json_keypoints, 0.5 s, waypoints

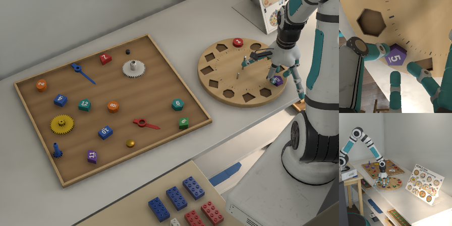R 335 -343 53, 0 -2 -100, 1 -100 2, 37, tips 0 -27 146, 108 -35 133, 16 21 146, -16 21 147, -108 -35 134. Base. Camera -101 772 1316, 38 -48 -79, -77 -64 2
{"arm": {"points": [335.9, -339.8, 173.0, 335.0, -313.8, 52.3, 335.7, -371.3, 53.7], "thumb": [0.0, -27.1, 146.5], "index": [108.4, -35.1, 133.3], "middle": [15.6, 21.5, 146.1], "ring": [-15.8, 21.4, 146.6], "little": [-107.7, -34.9, 133.5]}, "base": [0.0, 0.0, 0.000]}

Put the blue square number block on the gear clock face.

{"arm": {"points": [374.0, -297.8, 248.7, 373.4, -268.9, 128.6, 374.0, -327.2, 128.7], "thumb": [0.0, -27.5, 145.8], "index": [112.9, -36.3, 129.3], "middle": [16.4, 21.9, 146.3], "ring": [-15.6, 22.1, 146.1], "little": [-113.0, -37.0, 128.6]}}
